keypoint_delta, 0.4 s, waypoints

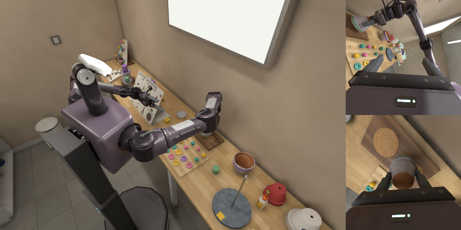R 207 928 863, -13 99 9, 98 15 -16, 66. L -113 725 877, 81 6 -58, -18 -92 -34, 110. Base. Camera 1034, -3 68 73, 100 4 0

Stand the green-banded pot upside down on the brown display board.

R510517485538514476521491477 L500500500 B500500500
